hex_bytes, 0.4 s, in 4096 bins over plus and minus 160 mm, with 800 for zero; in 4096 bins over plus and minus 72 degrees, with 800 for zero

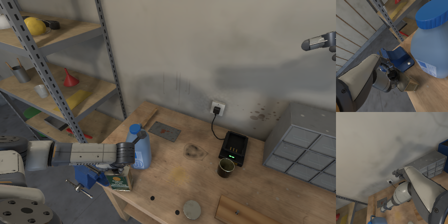R 249 90 264, -52 50 69, 83 14 53, 96, tips 15 -12 123, 21 106 124, 4 106 125, -13 107 122, -28 104 102. L -208 606 341, 0 100 -1, 86 0 -52, 26, tips 16 -25 124, 24 -66 125, 5 -66 124, -10 -42 56, -22 -42 50. Camera 762, 0 67 74, 100 0 0

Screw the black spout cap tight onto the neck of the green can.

8008008008008008000008008008008008008008008008008008008008008008007F97FF7FE8007FDB3AE1A800800800800800800800800800800800800800800800
